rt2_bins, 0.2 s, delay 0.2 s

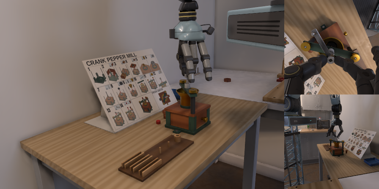R 393 282 1034, 0 0 -100, -98 -18 -1, 14, tips 0 -22 175, 30 97 176, 0 15 177, -30 95 176. Base. Camera -480 499 1212, 96 -5 -28, -7 -100 -6

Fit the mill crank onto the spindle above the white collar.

0 128 128 124 128 128 128 255 128 128 128 128 128 128 128 128 128 128 128 128 128 128 128
